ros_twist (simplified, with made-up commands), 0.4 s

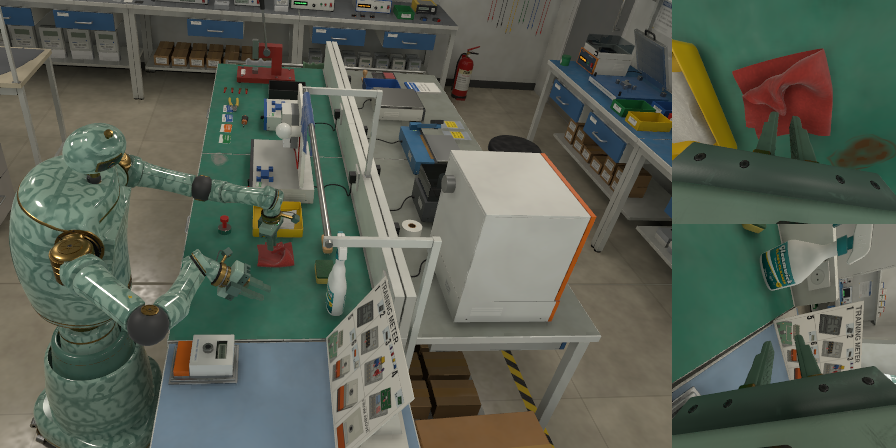R 578 -198 969, 87 0 -50, 50 -2 87, 30. L 618 177 851, 5 7 -100, -41 -91 -8, 17. Base. Camera 538 -1417 2107, 15 80 -58, 99 -12 9

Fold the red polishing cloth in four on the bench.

right_twist: {linear: {x: 0.000, y: 0.000, z: 0.000}, angular: {x: 0.00, y: 0.00, z: 0.00}}
right_gripper: {position: 0.030}
left_twist: {linear: {x: 0.004, y: 0.003, z: -0.002}, angular: {x: 0.07, y: 0.00, z: -0.66}}
left_gripper: {position: 0.017}
cmd_vel: {linear: {x: 0.000, y: 0.000}, angular: {z: 0.000}}
